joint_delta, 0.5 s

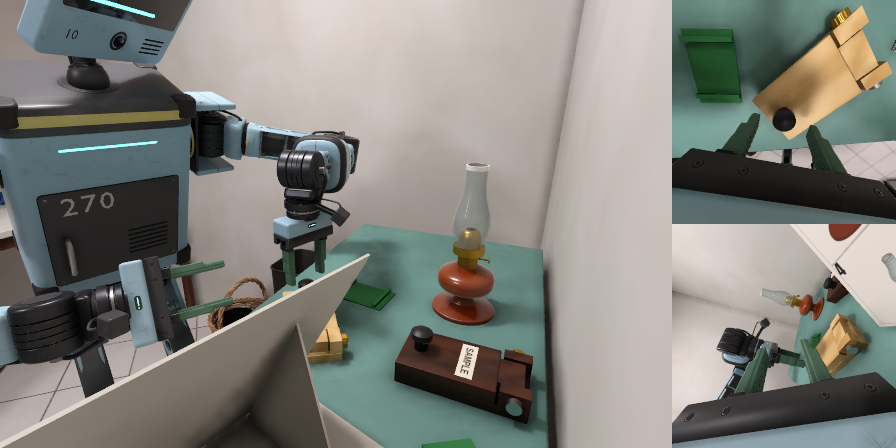R joints 70 38 -66 105 136 -15 164, 504 18 1018, 28 96 2, 47 -12 -87, 44. L joints 97 50 -78 114 82 -94 -117, 448 226 942, 0 0 -100, 1 -100 0, 65. Torso joints 449. Base. Camera 983 -201 1283, -68 65 -33, 70 72 -1

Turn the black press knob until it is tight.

L551495540502562439509500 B500500500
